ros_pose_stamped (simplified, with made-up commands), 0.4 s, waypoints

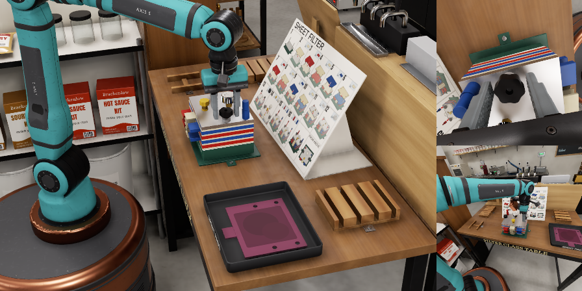R 464 -399 134, 0 0 -100, -98 21 0, 44. Camera -73 -1692 897, 31 79 -52, 92 -39 -4
pose: {position: {x: 0.4643, y: -0.3993, z: 0.1340}, orientation: {x: -0.627, y: 0.779, z: -0.001, w: 0.002}}
gripper: {position: 0.0437}

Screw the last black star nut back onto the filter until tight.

pose: {position: {x: 0.4643, y: -0.4003, z: 0.1337}, orientation: {x: -0.874, y: 0.485, z: 0.000, w: 0.003}}
gripper: {position: 0.0046}
